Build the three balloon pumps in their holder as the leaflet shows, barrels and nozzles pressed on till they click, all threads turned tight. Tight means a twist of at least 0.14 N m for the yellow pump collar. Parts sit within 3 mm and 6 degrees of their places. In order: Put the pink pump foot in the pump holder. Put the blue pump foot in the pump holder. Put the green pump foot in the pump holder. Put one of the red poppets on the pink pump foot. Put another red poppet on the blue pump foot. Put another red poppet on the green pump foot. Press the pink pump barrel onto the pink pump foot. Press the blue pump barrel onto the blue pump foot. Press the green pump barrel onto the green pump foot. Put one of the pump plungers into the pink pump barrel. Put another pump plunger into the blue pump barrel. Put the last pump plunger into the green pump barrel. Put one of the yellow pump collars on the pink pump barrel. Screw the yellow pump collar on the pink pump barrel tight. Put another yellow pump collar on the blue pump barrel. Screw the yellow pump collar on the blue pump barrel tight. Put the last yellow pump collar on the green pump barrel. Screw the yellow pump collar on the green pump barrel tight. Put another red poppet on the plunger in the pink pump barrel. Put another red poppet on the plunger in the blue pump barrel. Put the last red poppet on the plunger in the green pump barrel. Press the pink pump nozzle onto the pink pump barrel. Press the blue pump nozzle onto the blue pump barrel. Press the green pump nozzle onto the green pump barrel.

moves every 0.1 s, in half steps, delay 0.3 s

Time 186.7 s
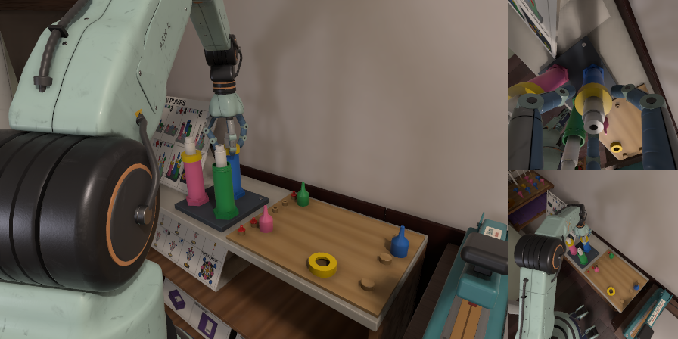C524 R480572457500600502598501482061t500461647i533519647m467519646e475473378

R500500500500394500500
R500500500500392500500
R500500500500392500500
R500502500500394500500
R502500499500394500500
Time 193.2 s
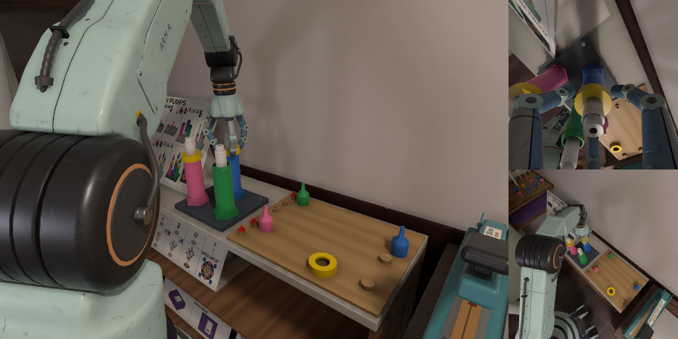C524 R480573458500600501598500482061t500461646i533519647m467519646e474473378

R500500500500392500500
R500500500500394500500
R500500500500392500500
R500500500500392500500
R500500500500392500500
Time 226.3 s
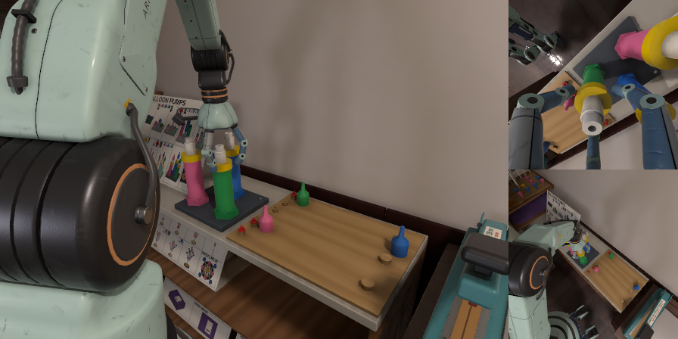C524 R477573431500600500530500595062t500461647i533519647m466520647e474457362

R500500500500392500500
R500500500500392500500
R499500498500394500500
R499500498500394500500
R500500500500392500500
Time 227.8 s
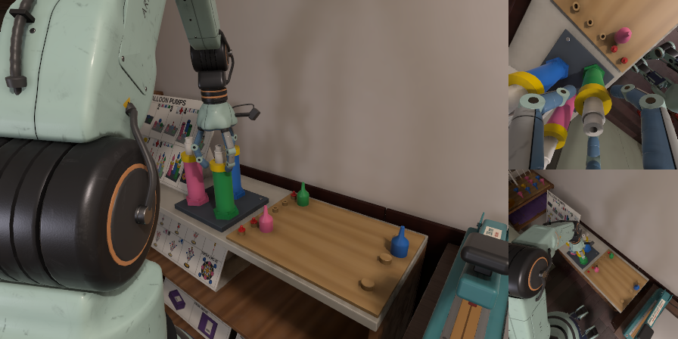C524 R476573431500600501459501409054t500465647i530517647m469518647e474457361

R500500500500600500500t500521492i474486488m526484488
R500500500500606500500t500518493i477488490m523485489
R500500500500608500500t500517494i478489491m521486490
R500500500500608500500t500516494i480490492m520487491
R501500502500606500500
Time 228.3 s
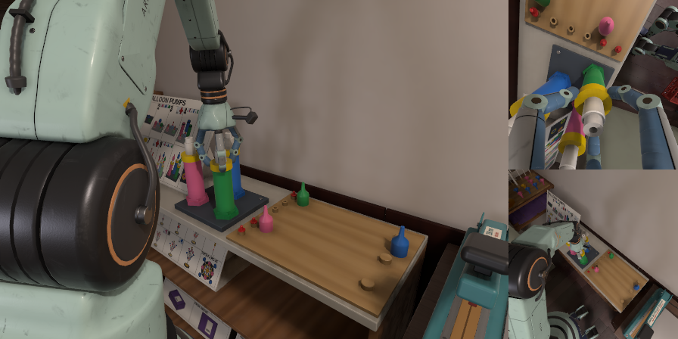C524 R476573431501600502416501445049t500468646i528516646m472517646e474457361

R501500502500608500500t500516495m519487492
R500500500500608500500
R500500500500608500500
R500500500500606500500t500515495i481491493
R500500500500606500500m518487492
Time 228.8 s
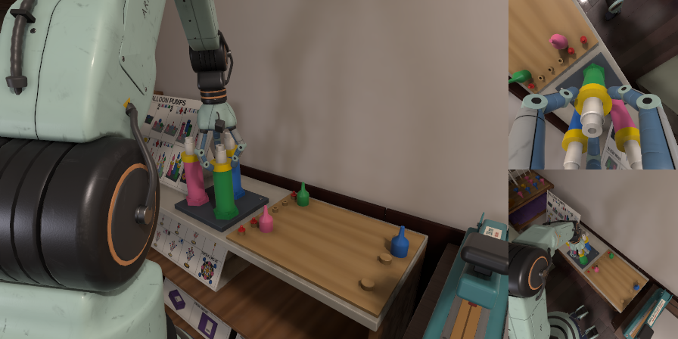C524 R476573431501600501410501543049t500468646i528516646m472517646e473457362

R500500500500608500500
R500500500500608500500
R500500500500606500500
R502500499500606500500
R502500499500608500500
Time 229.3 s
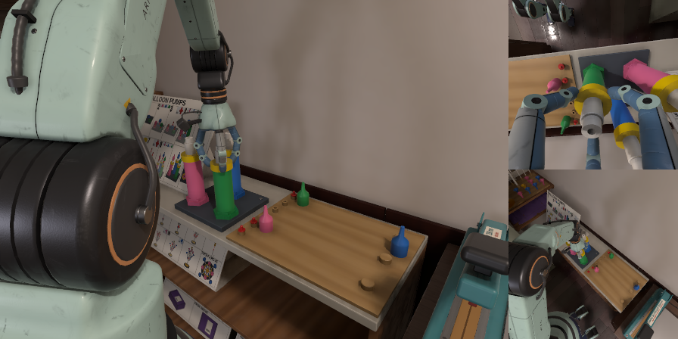C524 R476573431501600500491500600050t500467646i528516646m471517646e473457362

R500500500500608500500
R500500500500608500500
R500500500499606498500
R500502500499606498500
R500502500502606499500
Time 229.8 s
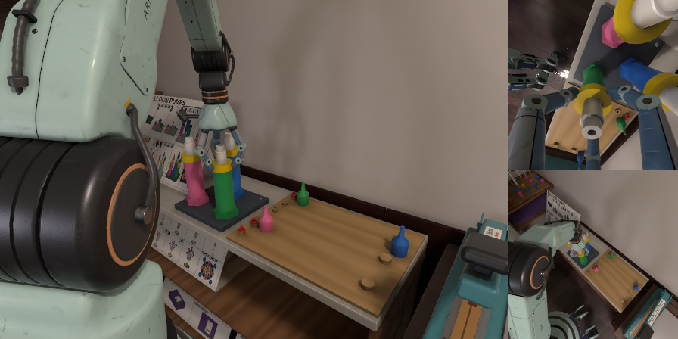C524 R476573431499600500586501551050t500467646i528516646m471517646e474458362

R502504499502608499500
R501504497500608500500
R499504498500608500500
R500506500500606500500
R500506500500602500500
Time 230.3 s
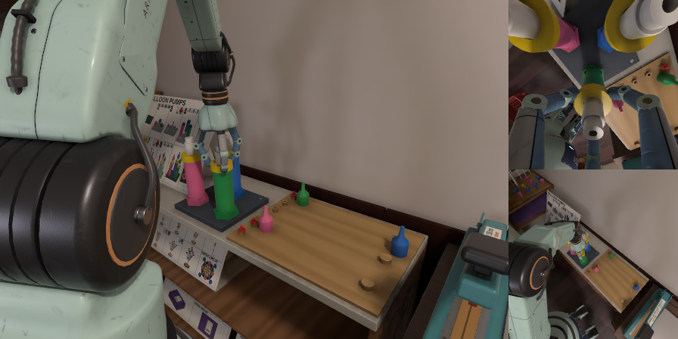C524 R476573431499600501588501453050t500467646i528516646m471517646e474457362

R500504500500596500500
R500504500498564501500i478494492m516484492
R500504500498532501500
Rt500516494i477495492m515483492
R500504500499504498500
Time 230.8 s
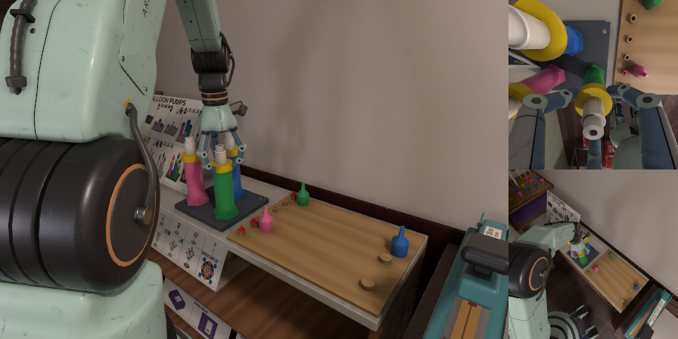C524 R476574431499600502523502403049t500467646i530514646m473519646e474457362

hold
Rt500517494i476493491m517482491
Rm518481491
Rt500513496i482493494m515487494
R500500500t500505499i494498499m505495499
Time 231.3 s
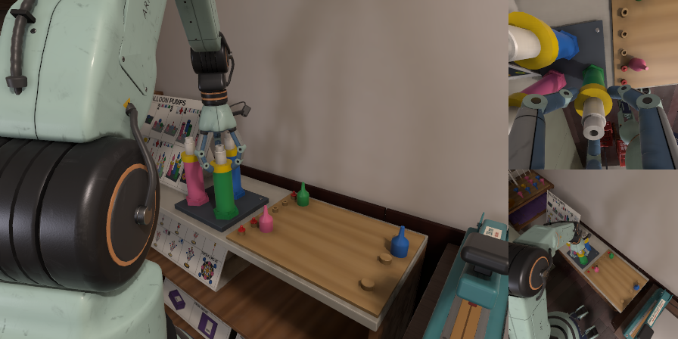C524 R476574431500600501517501402049t500468646i529515646m472518646e474457362

R500498500t500499500i501501500m499501500
R500498500t500497500i503502500m497502500
Rt500495500i504503500m496502500
Rt500495500i504504500m495501500
hold
R500496500
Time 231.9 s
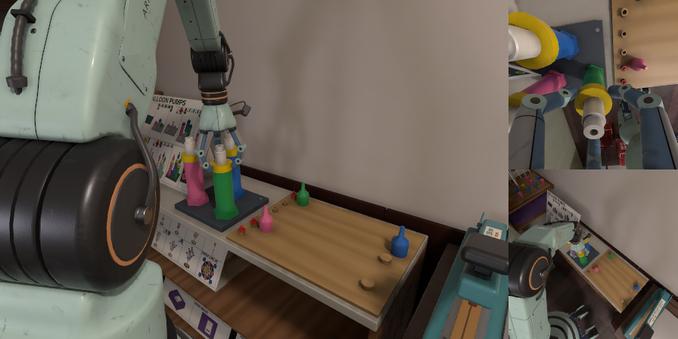C524 R476573431500600501517501401055t500465646i531516646m470520646e474457362

R500474500m499500500
R500448500
R501426497
R502416495500498500500
R512432476500492500500
